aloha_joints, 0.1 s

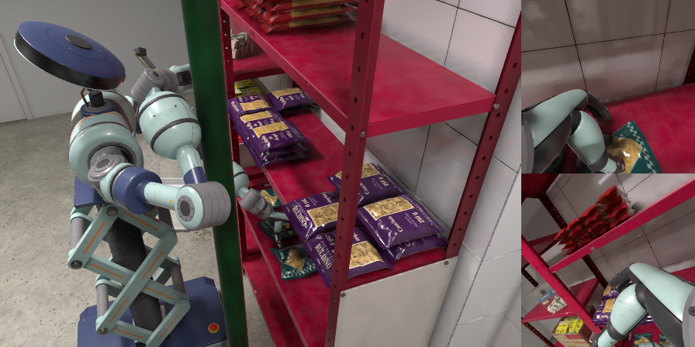R joints 107 58 -38 141 -85 69 -55, 299 -64 1337, 4 92 -40, 100 -2 6, 96, tips 15 -12 123, 21 106 124, 4 106 125, -13 107 122. L joints 51 1 -88 63 9 -41 102, 584 -157 672, 8 -47 -88, -100 -3 -7, 67, tips 15 -6 124, 23 -88 125, 6 -88 125, -10 -40 66. Torso joints 363. Camera 163 -1188 1792, 24 77 -59, 95 -31 -3
[0.898, 0.025, -1.537, 1.101, 0.161, -0.719, 1.781, 0.70, 0.015, -0.006, 0.124, 0.023, -0.088, 0.125, 0.006, -0.088, 0.125, -0.010, -0.040, 0.066, 1.860, 1.008, -0.658, 2.467, -1.484, 1.213, -0.962, 1.00, 0.015, -0.012, 0.123, 0.021, 0.106, 0.124, 0.004, 0.106, 0.125, -0.013, 0.107, 0.122, 0.363]

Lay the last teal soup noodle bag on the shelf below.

[0.901, 0.146, -1.535, 1.395, 0.153, -0.889, 1.806, 0.80, 0.015, 0.001, 0.124, 0.023, -0.094, 0.125, 0.006, -0.095, 0.125, -0.010, -0.040, 0.066, 1.861, 1.007, -0.659, 2.468, -1.485, 1.213, -0.960, 1.00, 0.015, -0.012, 0.123, 0.021, 0.106, 0.124, 0.004, 0.106, 0.125, -0.013, 0.107, 0.122, 0.364]
